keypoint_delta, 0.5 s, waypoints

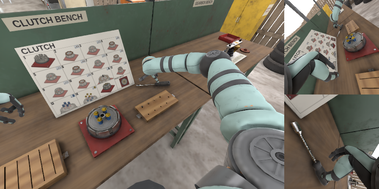R 119 487 630, 49 87 7, -13 -1 99, 46, tips 13 10 105, 21 69 106, 5 69 105. L -363 329 209, 1 100 0, -39 1 -92, 5, tips 13 -27 105, 13 -52 106, 6 -37 62. Base. Head -29 41. Camera 550, 3 71 70, 100 -5 0

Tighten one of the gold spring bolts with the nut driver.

R607470514382531478380533487t500498500i499502500m500502500 L501500500498499496502499504t500500500i500500500m500500500 B500500500
